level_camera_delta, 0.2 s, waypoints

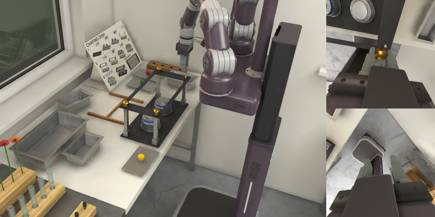R 401 839 1787, 0 100 0, 86 0 51, 46. L 139 831 1649, -1 100 -2, 39 2 92, 27. Base. Camera 1861, 2 55 83, 100 -4 0

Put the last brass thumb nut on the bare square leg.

R500500500 L511504515501500500492 B500500500
